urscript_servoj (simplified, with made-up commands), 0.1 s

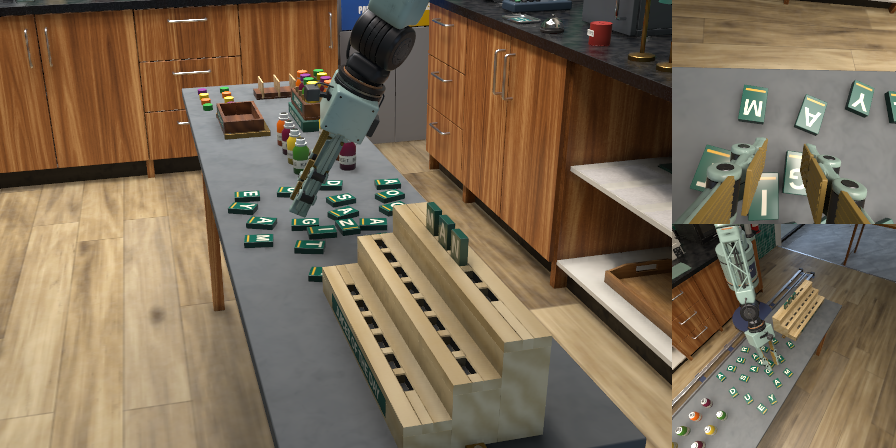R joints 41 56 99 -83 -7 54, 769 -597 76, 41 -19 -89, -21 -97 11, 40. Torso joints 226. Camera 1035 858 642, -20 -90 -39, -97 23 -2
servoj([0.7236, 0.9705, 1.7320, -1.4550, -0.1271, 0.9457])
rq_move(197)
set_torso([0.226])

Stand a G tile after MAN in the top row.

servoj([0.7858, 1.0099, 1.6853, -1.4687, -0.2637, 0.9359])
